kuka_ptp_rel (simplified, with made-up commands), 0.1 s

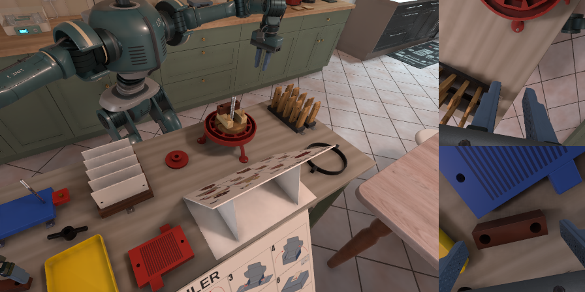R joints 83 83 -106 47 105 -72 6, 322 -728 55, 0 -1 -100, -69 -72 1, 110. L joints 107 49 -90 93 103 -102 -52, 476 253 285, -2 -1 -100, -99 13 2, 27. Torso joints 385. Base. Camera 802 -553 677, -36 60 -71, 82 57 6

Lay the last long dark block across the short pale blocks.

R: PTP_REL {A1 -1.17, A2 -0.79, A3 -0.17, A4 -1.07, A5 1.14, A6 0.77, A7 -0.54}
L: PTP_REL {A1 -0.02, A2 -0.03, A3 -0.01, A4 -0.07, A5 -0.01, A6 0.01, A7 -0.04}
